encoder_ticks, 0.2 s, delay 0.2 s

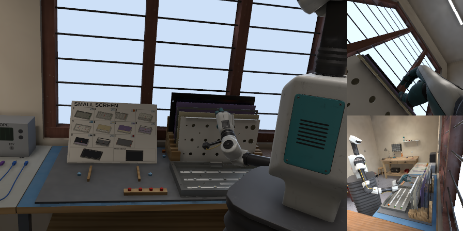R joints 1 35 81 -100 -55 112, 491 -526 1085, 55 -83 -11, 23 2 97, 16, tips 15 31 125, 23 63 126, 6 63 125, -10 40 66, -22 39 60. Torso joints 410. Base. Camera -108 740 1433, 54 -80 -25, -81 -58 8
2055,2444,2964,915,1417,3322,16,15,31,125,23,63,126,6,63,125,-10,40,66,-22,39,60,410,0,0,2048

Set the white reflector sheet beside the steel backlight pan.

2059,2503,2813,792,1363,3690,16,15,31,125,23,63,126,6,62,126,-10,40,66,-21,39,60,410,0,0,2048
